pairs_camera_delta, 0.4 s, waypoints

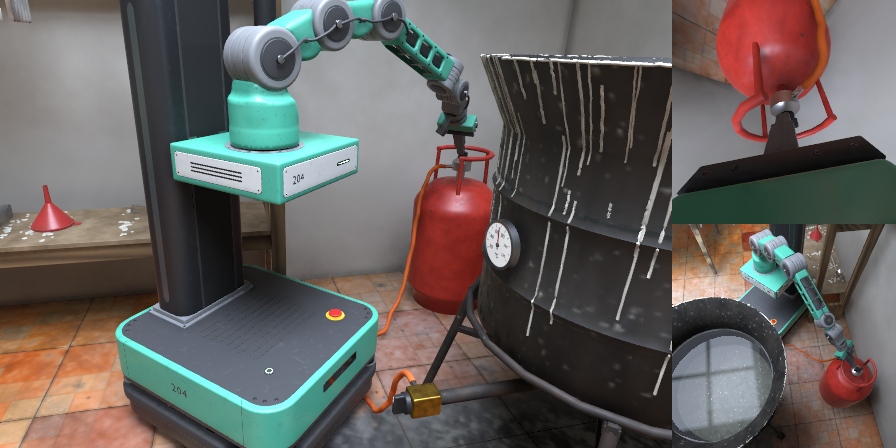R 411 -245 1524, 31 52 80, -86 -21 47, 0. Camera 893, 2 -93 -36

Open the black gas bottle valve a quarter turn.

position x=-22 y=-45 z=-56 rotation rx=-0.1 ry=+0.4 rz=+0.0 grip=+56
